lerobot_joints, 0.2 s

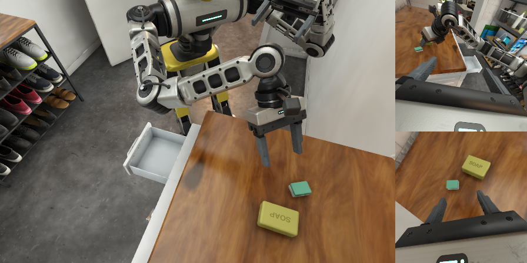R joints 82 15 -52 79 -139 98 51, 621 -94 991, 62 -1 -78, -8 -100 -5, 72. L joints 62 33 -14 135 -94 83 19, 352 54 1112, 40 -86 -33, -91 -42 0, 110. Torso joints 283. Camera 748 -370 1422, -51 25 -82, 44 90 0
{"right_j1.pos": 81.5, "right_j2.pos": 15.4, "right_j3.pos": -52.4, "right_j4.pos": 79.5, "right_j5.pos": -138.9, "right_j6.pos": 98.0, "right_j7.pos": 50.5, "right_grip.pos": 65, "left_j1.pos": 61.7, "left_j2.pos": 32.6, "left_j3.pos": -14.3, "left_j4.pos": 134.5, "left_j5.pos": -94.5, "left_j6.pos": 82.7, "left_j7.pos": 19.0, "left_grip.pos": 100, "t1.pos": 282.6}

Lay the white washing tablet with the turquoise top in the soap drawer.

{"right_j1.pos": 87.7, "right_j2.pos": 6.0, "right_j3.pos": -57.7, "right_j4.pos": 59.9, "right_j5.pos": -137.2, "right_j6.pos": 96.3, "right_j7.pos": 52.5, "right_grip.pos": 65, "left_j1.pos": 60.7, "left_j2.pos": 32.7, "left_j3.pos": -14.2, "left_j4.pos": 135.0, "left_j5.pos": -94.7, "left_j6.pos": 82.4, "left_j7.pos": 18.7, "left_grip.pos": 100, "t1.pos": 286.6}
